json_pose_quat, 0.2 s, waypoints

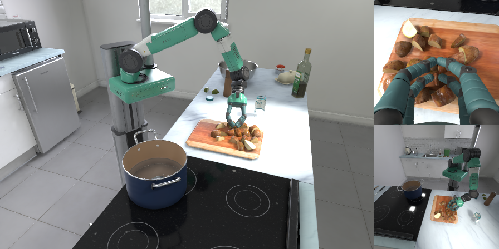R 524 257 49, 45 -52 -73, -75 -66 0, 0, tips 18 -6 146, 18 7 146, -18 10 147, -18 -13 147. Camera 1218 -558 678, -68 52 -51, 61 79 -1
{"arm": {"position": [0.524, 0.257, 0.049], "rotation": [0.153, 0.847, -0.385, 0.334], "gripper": 0.000, "thumb": [0.018, -0.006, 0.146], "index": [0.018, 0.007, 0.146], "middle": [-0.018, 0.010, 0.147], "ring": [-0.018, -0.013, 0.147]}}

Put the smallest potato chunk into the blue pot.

{"arm": {"position": [0.526, 0.248, 0.105], "rotation": [0.151, 0.847, -0.382, 0.336], "thumb": [0.018, -0.004, 0.145], "index": [0.018, 0.004, 0.144], "middle": [-0.018, 0.004, 0.145], "ring": [-0.018, -0.007, 0.145]}}
